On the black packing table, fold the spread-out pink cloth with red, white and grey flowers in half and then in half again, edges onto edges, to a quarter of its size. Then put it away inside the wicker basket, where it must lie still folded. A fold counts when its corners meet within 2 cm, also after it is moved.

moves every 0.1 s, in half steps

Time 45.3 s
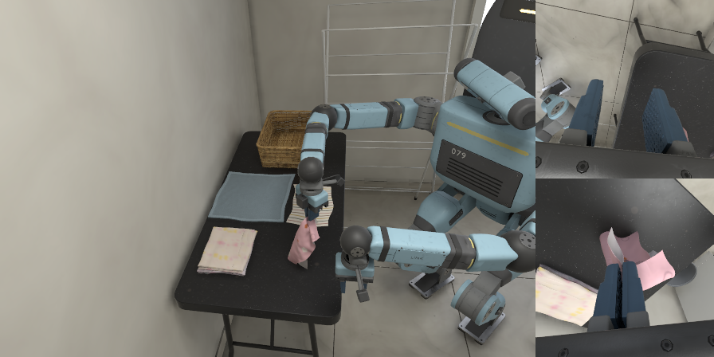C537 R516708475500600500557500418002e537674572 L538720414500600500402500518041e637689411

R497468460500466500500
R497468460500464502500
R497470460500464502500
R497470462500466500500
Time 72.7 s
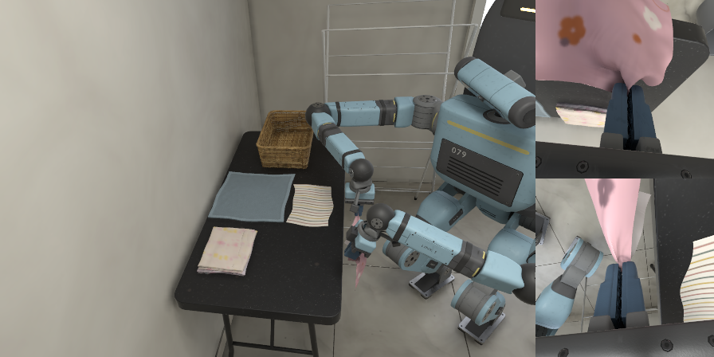C537 R560732501500600500402500518002e535685598 L544730452459591507482500402002e649710401

R510500499 L510502499
hold
hold
hold
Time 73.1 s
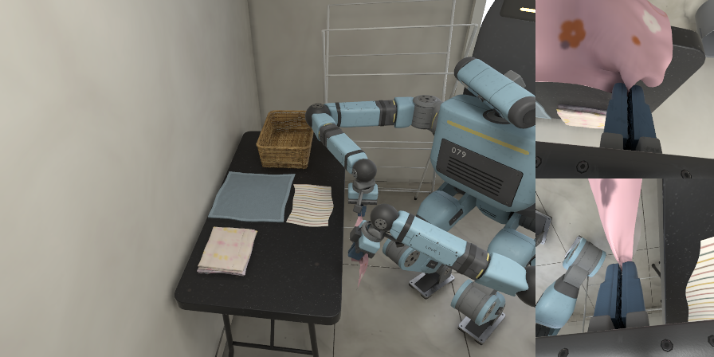C537 R562732501500600500402500518002e535685598 L546730452459591507482500402002e650711400

hold
hold
hold
hold
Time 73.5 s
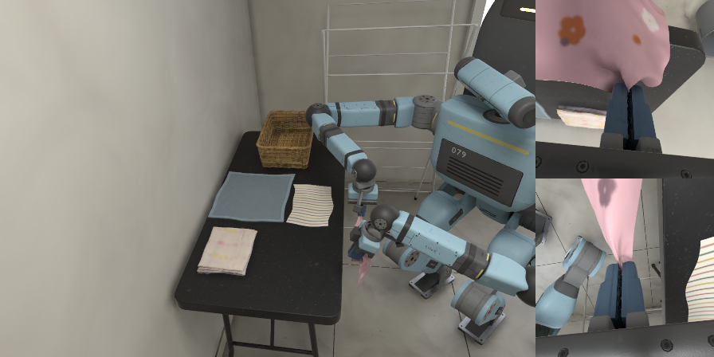C537 R562732501500600500402500518002e535685598 L546730452459591507482500402002e650711400

R500528500 L502530500
R502558500 L502558500
R502572500 L500572500
R498572502 L498572500
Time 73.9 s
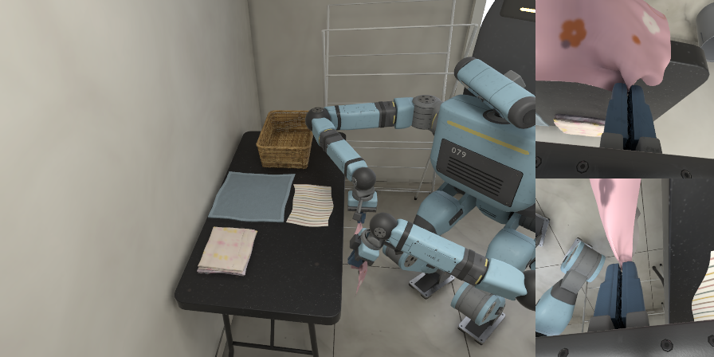C537 R562742501500600500402500518002e535690597 L546741452459591508482500402002e651716401

R486564505 L486564503
R467554508 L467554506
R451534510 L451534510
R441516511 L441516511
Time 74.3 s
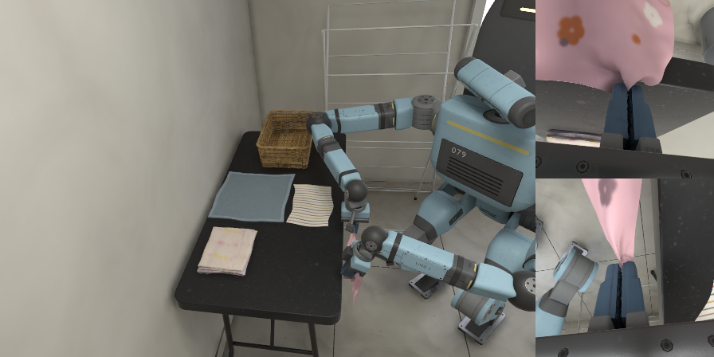C537 R555754503500600500402500518002e535696600 L539753453460591508482500402002e648721406

R437506511 L437506511500500502500e457484543
R437504511 L437504511
R437504511 L439504511
R437504511e501492514 L439504511
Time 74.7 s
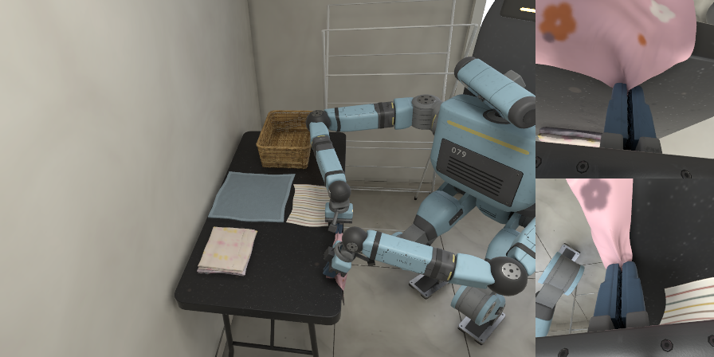C537 R543755505500600500402500518002e536696604 L527754455459591508482500402002e638718417

R439506511 L439504511
R441506511 L439504511
R441508511 L439506511
R443508510 L441506511
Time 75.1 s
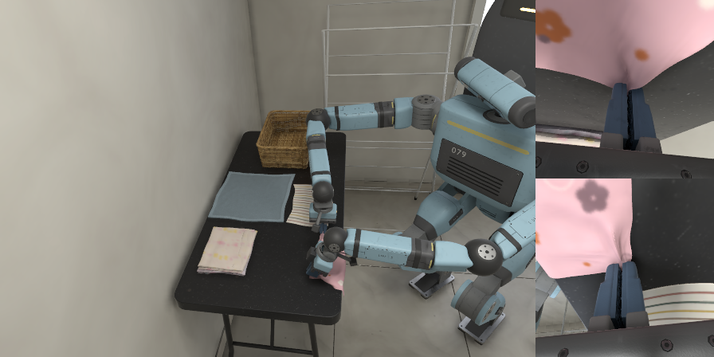C537 R527757508500600500402500518002e536695606 L512756458459591508482500402002e628715432

R449506508 L449504510
R459504507 L459504507
R478502504 L478502504
hold
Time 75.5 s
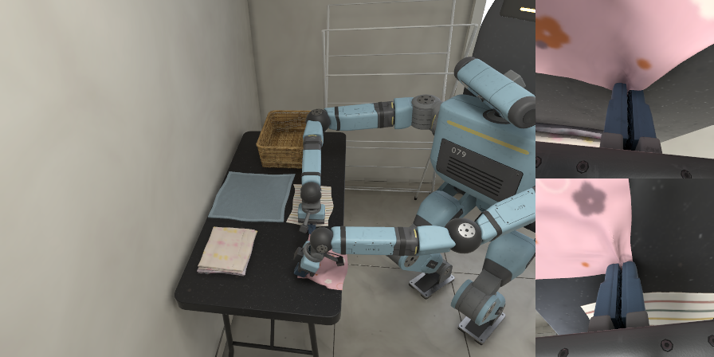C537 R519758509500600500402500518002e536696607 L503757460459591508482500402002e622710447

hold
hold
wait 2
R500502500 L500502500
R500506500 L500506500
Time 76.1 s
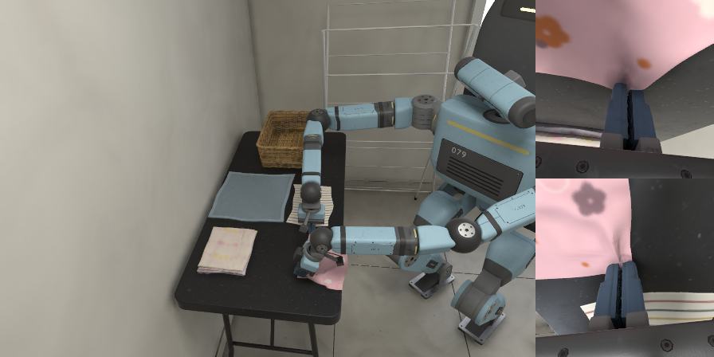C537 R519758509500600500402500518002e536696607 L503757460459591508482500402002e622710447

R500508500 L498508500
R498508500500500500510 L498506498500500500509
R494506500500500500508 L498506494
R492502501500500500510 L499506490500500500520
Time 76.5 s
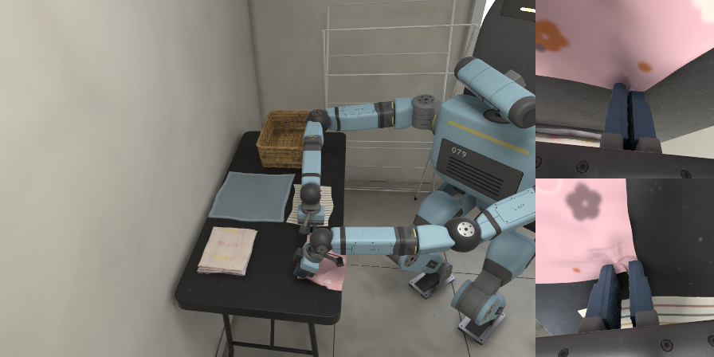C537 R518759509500600500402500518012e536696606 L503757459459591508482500402002e621710447

R490502501 L497506486
R488502501500500500519 L497506486500500500511
R490502501 L497506486
R490502501 L497506488
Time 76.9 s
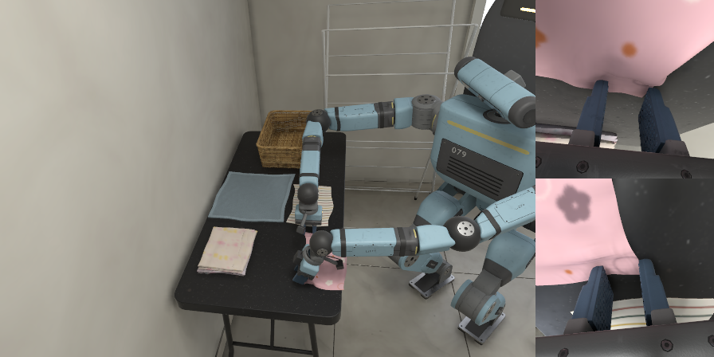C537 R516759510500600500402500518028e536696606 L502757457459591508481500402032e621709448

R492502501 L499506492
R496502502 L498506494
hold
L500506496500500500503
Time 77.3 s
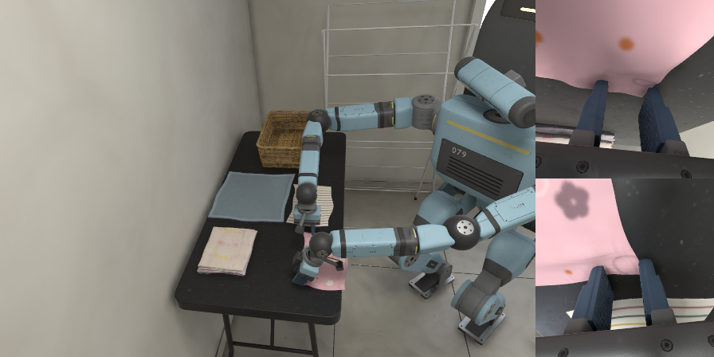C537 R515759510500600500402500518028e536696606 L502757455459591508482500402032e621709448

L500506498
hold
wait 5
R498504500
hold
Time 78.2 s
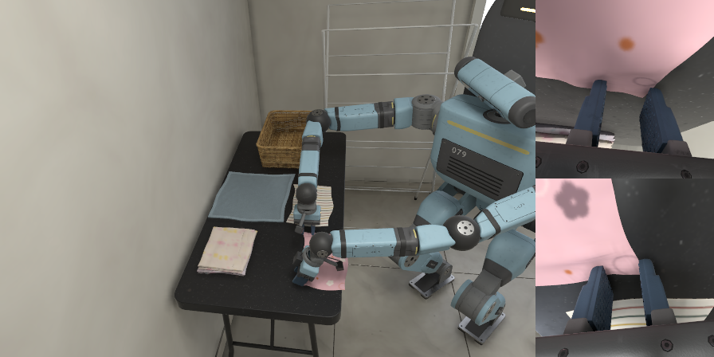C537 R515759510500600500402500518028e536696606 L502757455459591508481500402035e621709448

hold
R500476500 L504480496
R500452500500500500503 L510454495500504498500
R506448494 L519448489498520494500
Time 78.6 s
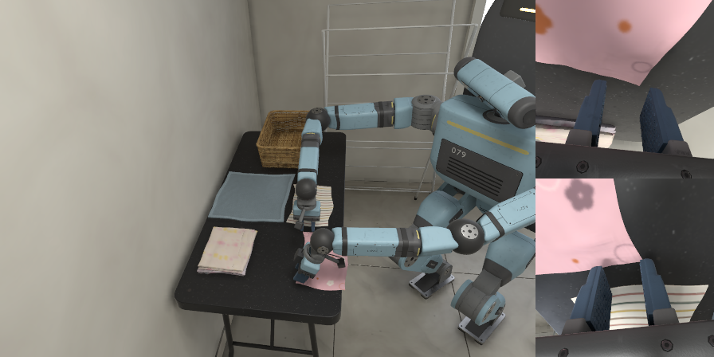C537 R515753510500600500402500518031e536694607 L504751454460591509478500402035e622708444

R515460491 L523460484497536490500
R517476485 L524478480495550488500
R519484483502500500503 L526488476493558485500
R521488484 L528490478491562485500
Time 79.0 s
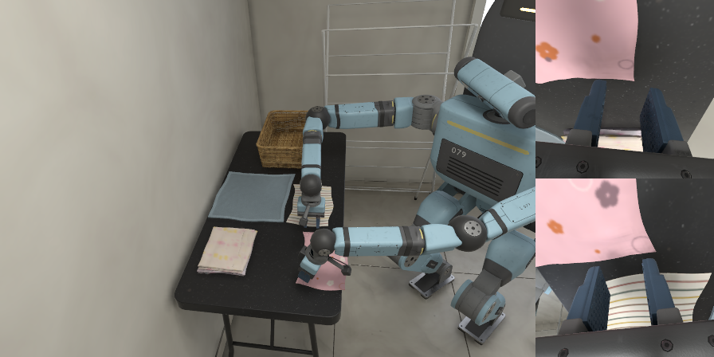C537 R519748507500600500402500518034e536692605 L509747450472595517447500415035e622703442

R521490484e497488484 L528492480489564485503
R521494482 L525496484487564487500
R521496484498500500503 L525500490485564489500e481460559
R521502484 L522504496485564493500e488472549
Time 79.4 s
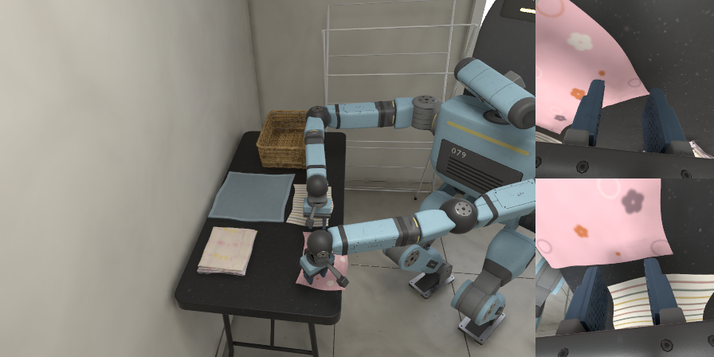C537 R524746503500600500402500518037e535690602 L515746447493598516410500456038e618696452

R521506484 L520504500482562495500e491488537
R519508483 L518510501484558495500e503512486
R517508485 L516510503484554497500
R517506485 L516512501486550499500
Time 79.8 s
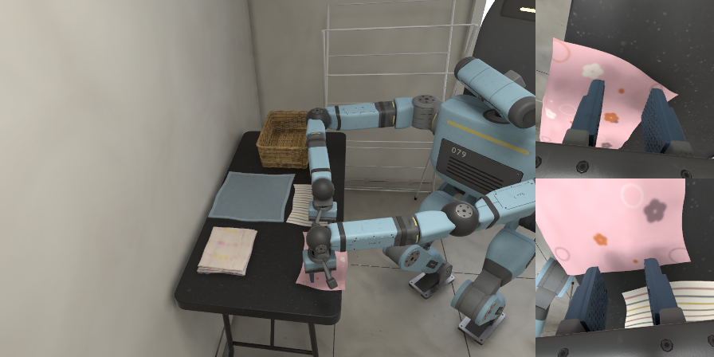C537 R528748500500600500402500518037e535691599 L519747447500600506400500494038e618697451

R517506487500500500503 L514510505488546501500
R513504493 L512506503492532501500
L506502500496514500500
R500500500
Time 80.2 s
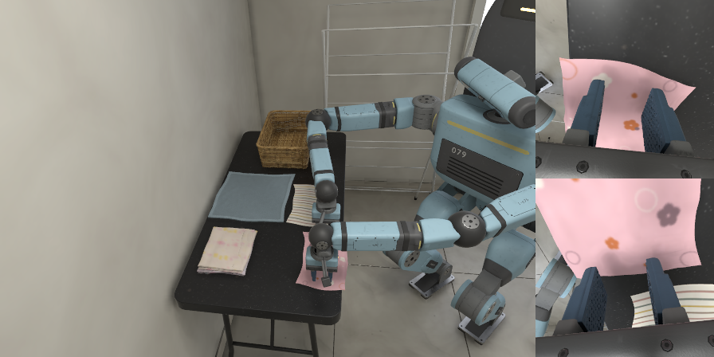C537 R530748498500600500402500518040e535691598 L521749447500600500402500518038e621701444

hold
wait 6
R500498500
hold
hold
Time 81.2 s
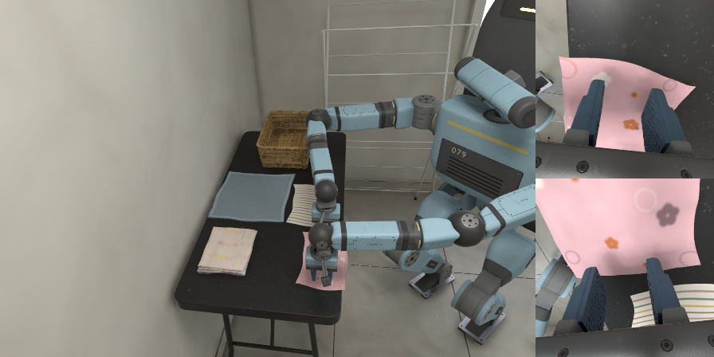C537 R530748498500600500402500518040e535691598 L521749448501600500402501518038e621700444

R500504502 L500504502
R502522506 L501522514
R503538510 L502538526
R503542510500502498500 L502542524500502500500
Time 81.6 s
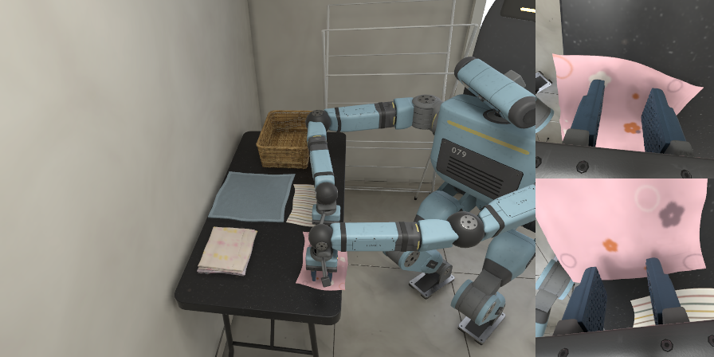C537 R531753499500600500402500518040e535693599 L521753451501600500402501518038e621703445

R502538506 L503536514
R500530502 L502530506
R500522502 L500522502
R500512502 L500512500
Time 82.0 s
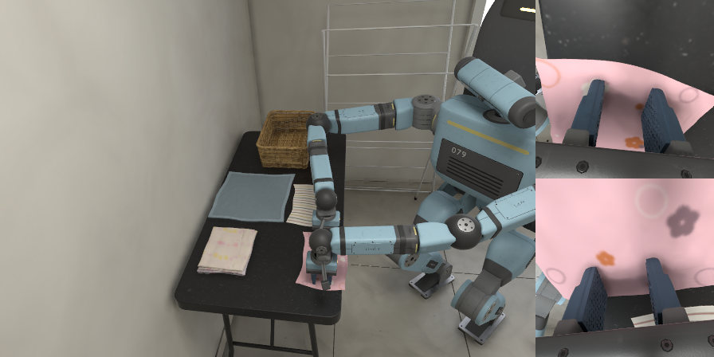C537 R531759500500600500402500519040e535696599 L521759453500600500402500519038e621706447

hold
R500504500
hold
R500504500500500500490 L502508500500500498490
R500504498 L500508500500500498490
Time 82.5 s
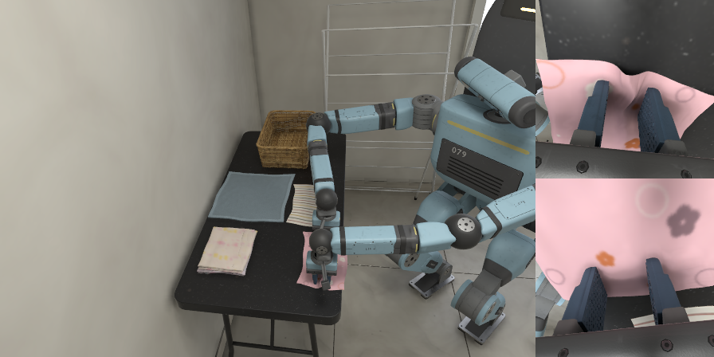C537 R531759500500600500402500519040e535696599 L521759453500600500402500519031e621706447

R500504498502500500490 L500508498500500500490
R500504500502500500490
R500504500500500500490 L500508500500500498490
R498504500500500500490 L500508500500500498490
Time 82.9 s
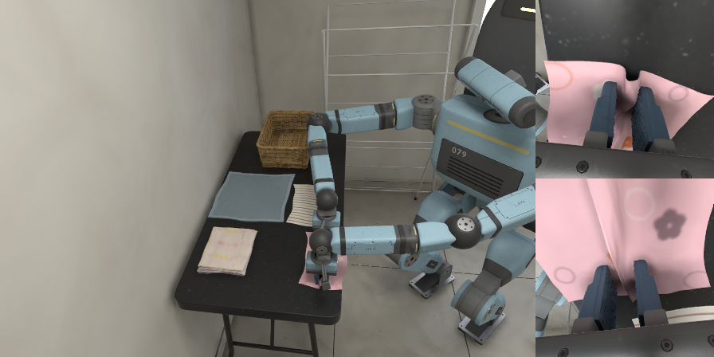C537 R531759500500600500402500519012e535696599 L521759453500600500402500519018e621706447

R498504500500500500490 L500508498500500500491
R500504500500500500495 L500508498500500500491
R500504502500500498495 L500508500500500498495
R498504500 L500508500500500498495
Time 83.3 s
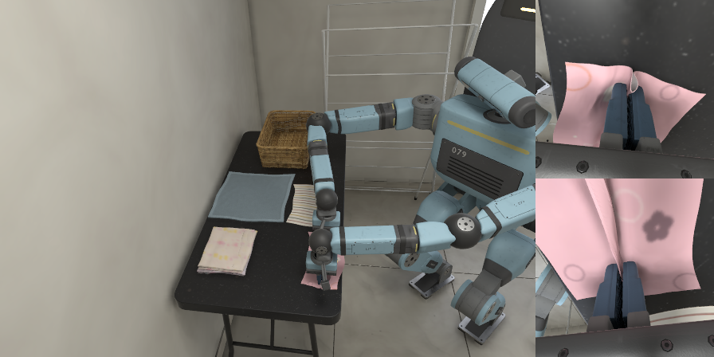C537 R531759500500600500402500519003e535696599 L521759453500600500402500519002e621706447

L500508498
R500504500
R500500502 L502504500
R500488502 L502490500
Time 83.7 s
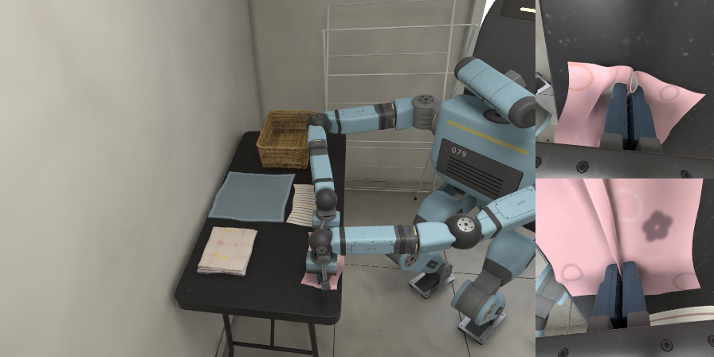C537 R531759500500600500402500519003e535696599 L522759453501600500402501519002e621706447

R502470500 L502472500
R508450499 L506450500
R516438497 L514436497
R531432492 L531432492e524482430
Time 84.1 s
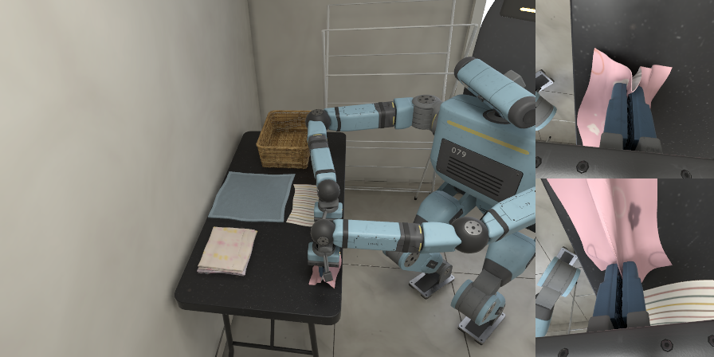C537 R533749500500600500402500519003e535692600 L523750453501600500402501519002e622704441

R541436491 L541438491
R529460494 L529462492
L510486499
R498502500500500500500
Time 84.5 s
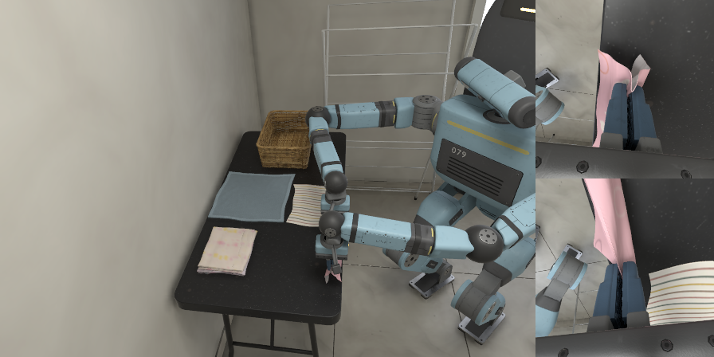C537 R538740499500600500402500519003e535689599 L529741451500600500402501519002e626702430

hold
hold
hold
hold
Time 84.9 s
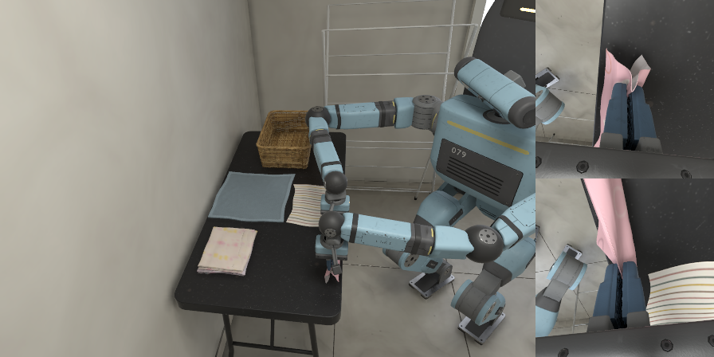C537 R538740499500600500402500519003e535689599 L529741451501600500402501519002e626702430

hold
hold
hold
hold
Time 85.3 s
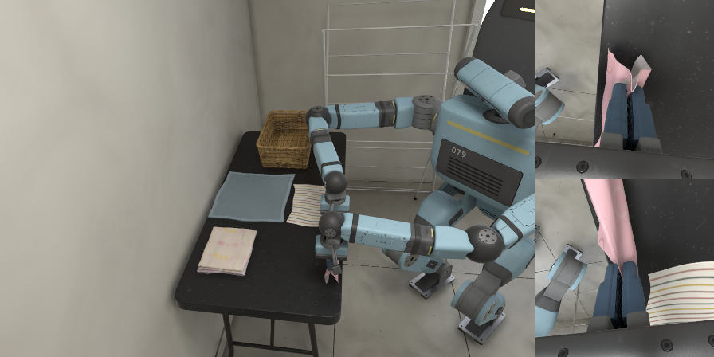C537 R538740499500600500402500519003e535689599 L529741451501600500402501519002e626702430

hold
hold
hold
hold
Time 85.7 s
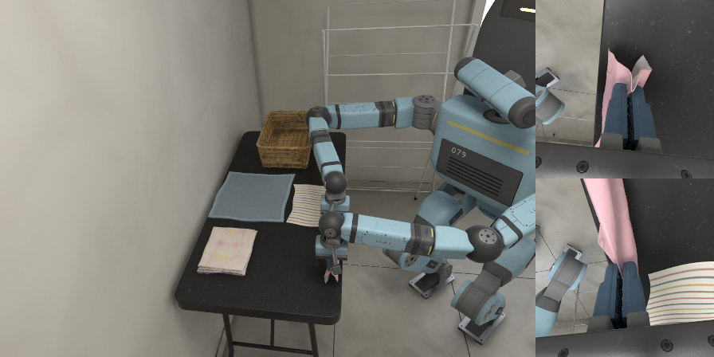C537 R538740499500600500402500519003e535689599 L529741451501600500402501519002e626702430

hold
hold
hold
hold
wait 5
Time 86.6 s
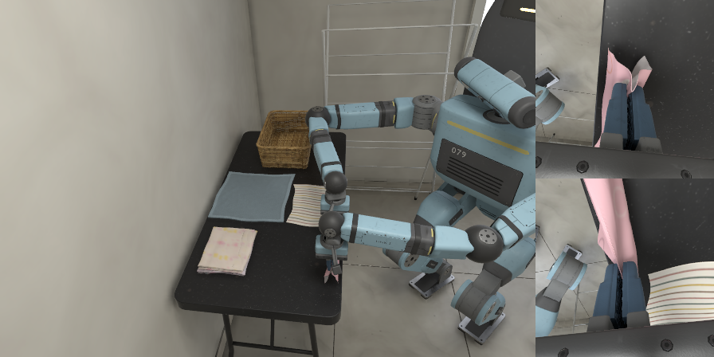C537 R538740499500600500402500519003e535689599 L529741451501600500402501519002e626702430

R537498495 L537498493
R571496487 L573496488
R586504483500498500500 L590506481
R579522486 L585522485500498500500
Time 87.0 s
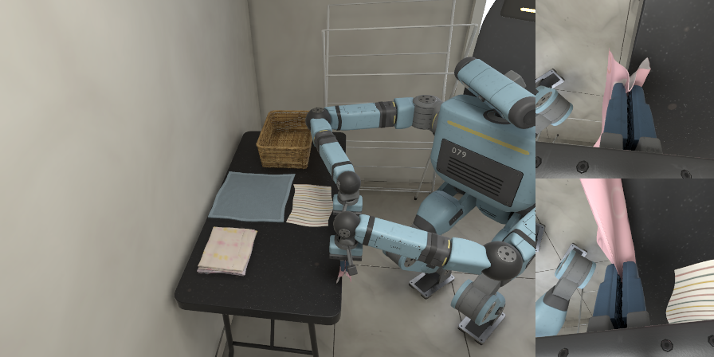C537 R551740496500600500402500518003e535689595 L542741449500600500402500519002e635707416

R555552490e500518478 L559550489
R524570496 L529570494
R482556505 L484558503
R445530512 L445532510
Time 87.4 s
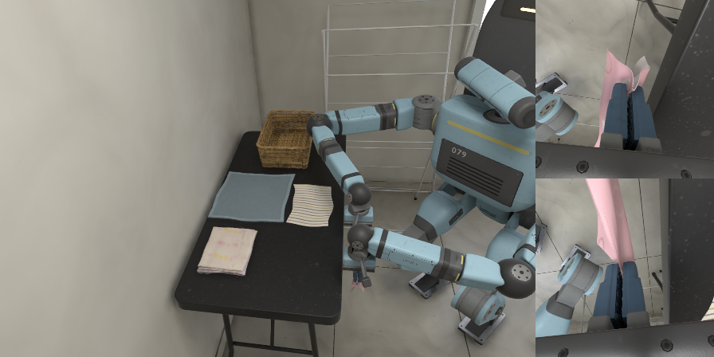C537 R556752496500600500402500518003e535694593 L547753448500600500402500518002e640715412

R427512514500500500500 L429512515
R425504514 L427502514500500502500
R425500512 L425500514502500504500
R427500512 L425500514501500508500
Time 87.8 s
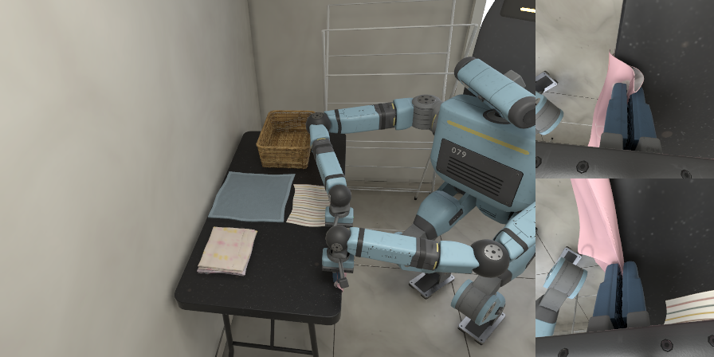C537 R542754498500600500402500518003e535695598 L534755450500600500402500518002e629711428

R433502513 L431500513499500510500
R441502511500500500522 L439500509501500510523
R459500509 L457498507501500512500
R476500504500500502537 L473496506501500512538
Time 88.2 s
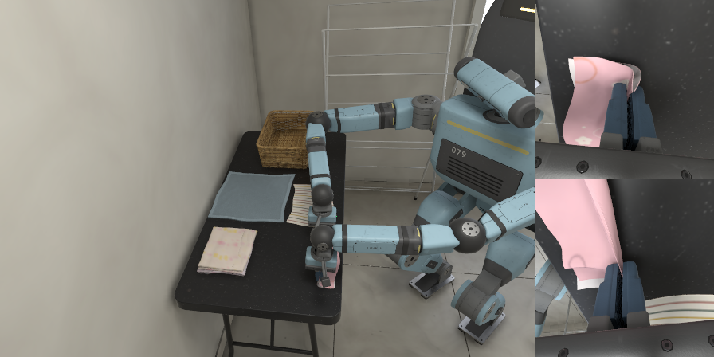C537 R527754501501600500402501518008e535695600 L519755453493600502402492518005e622706443

R482500503 L480494502501500512500
R482500505 L480494504501500512500
R488500503 L486496503501500510500
hold
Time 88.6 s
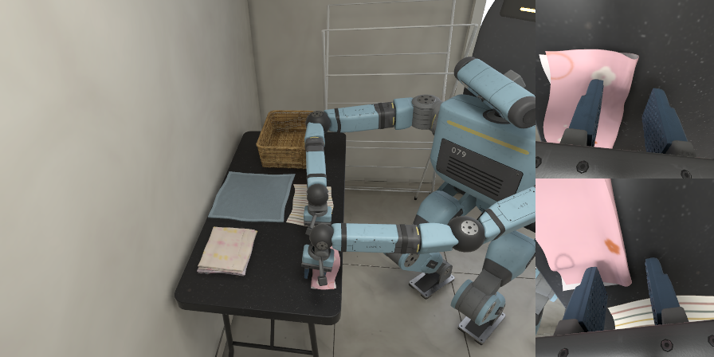C537 R524754502500600500402500518040e535695600 L515754454485599503403485518040e622706443

hold
hold
R480482504500494500500 L482482505503500510500
R465464505500486500500 L468460504505500518500
